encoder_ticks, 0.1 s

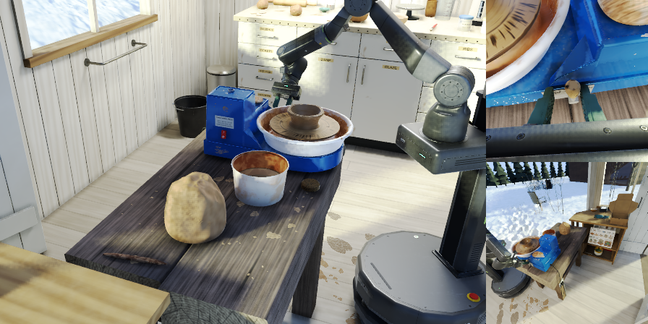R joints 45 62 60 48 71 63, 565 -341 87, 46 54 -71, 77 -64 1, 36. Torso joints 475. Base. Camera 1151 1326 801, -23 -85 -47, -97 25 1
2557,2752,2733,2596,2851,2762,36,475,0,0,2048

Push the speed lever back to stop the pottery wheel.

2559,2745,2766,2600,2840,2742,34,475,0,0,2048
